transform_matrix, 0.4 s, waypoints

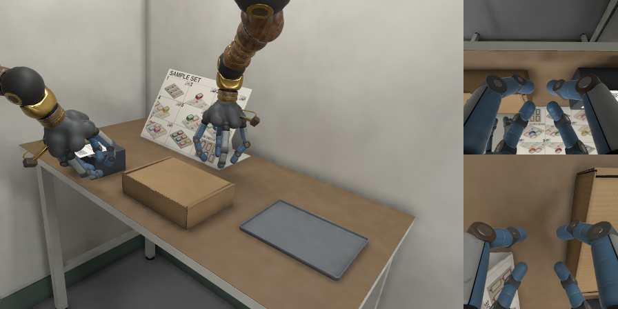R 792 -194 887, -7 2 -100, -46 89 5, 70, tips 0 -43 179, 47 0 179, 0 46 179, -46 0 179. L 546 62 895, 55 -17 -82, -34 85 -41, 33, tips 0 26 178, 27 0 178, 0 -26 178, -27 0 178. Base. Camera -150 -555 1319, 87 30 -38, 36 -93 9
right matrix: -0.885 -0.461 -0.066 0.792 -0.463 0.886 0.017 -0.194 0.050 0.046 -0.998 0.887; gripper: 0.070; thumb: 0.000 -0.043 0.179; index: 0.047 0.000 0.179; middle: 0.000 0.046 0.179; ring: -0.046 0.000 0.179
left matrix: -0.762 -0.343 0.550 0.546 -0.504 0.847 -0.170 0.062 -0.407 -0.406 -0.818 0.895; gripper: 0.033; thumb: 0.000 0.026 0.178; index: 0.027 0.000 0.178; middle: 0.000 -0.026 0.178; ring: -0.027 0.000 0.178
base: 0.000 0.000 0.000

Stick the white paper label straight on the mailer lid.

right matrix: -0.884 -0.461 -0.077 0.788 -0.464 0.885 0.023 -0.188 0.057 0.056 -0.997 0.916; gripper: 0.035; thumb: 0.000 -0.028 0.179; index: 0.027 0.000 0.179; middle: 0.000 0.026 0.179; ring: -0.027 0.000 0.179
left matrix: -0.636 -0.218 0.741 0.543 -0.542 0.809 -0.227 0.153 -0.550 -0.546 -0.632 0.890; gripper: 0.036; thumb: 0.000 0.028 0.179; index: 0.027 0.000 0.179; middle: 0.000 -0.028 0.179; ring: -0.028 0.000 0.179
